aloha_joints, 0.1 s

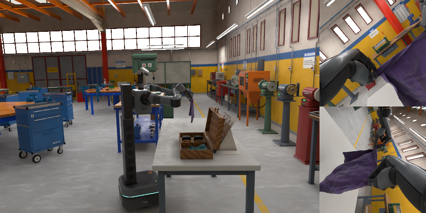R joints 58 67 -44 130 48 -63 16, 584 -86 1111, 54 -14 -83, 54 82 21, 0, tips 16 41 124, 24 51 125, 6 52 125, -14 42 56. L joints 84 79 -84 113 32 -22 73, 677 110 1121, 48 -27 -84, -73 40 -55, 0, tips 19 -43 122, 25 -59 125, 6 -52 123, -14 -43 56. Torso joints 620. Base. Camera -480 -2454 1429, 28 95 -15, 96 -29 -3
[1.462, 1.371, -1.468, 1.974, 0.556, -0.388, 1.268, 0.00, 0.019, -0.043, 0.122, 0.025, -0.059, 0.125, 0.006, -0.052, 0.123, -0.014, -0.043, 0.056, 1.014, 1.163, -0.773, 2.274, 0.844, -1.102, 0.274, 0.00, 0.016, 0.041, 0.124, 0.024, 0.051, 0.125, 0.006, 0.052, 0.125, -0.014, 0.042, 0.056, 0.620, 0.000, 0.000, 0.000]

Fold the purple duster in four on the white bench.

[1.477, 1.367, -1.489, 1.960, 0.587, -0.400, 1.244, 0.00, 0.019, -0.062, 0.113, 0.023, -0.043, 0.119, 0.006, -0.044, 0.119, -0.013, -0.042, 0.056, 1.009, 1.179, -0.753, 2.254, 0.881, -1.097, 0.270, 0.00, 0.020, 0.069, 0.111, 0.023, 0.036, 0.119, 0.006, 0.038, 0.118, -0.013, 0.042, 0.056, 0.620, 0.000, 0.000, 0.000]
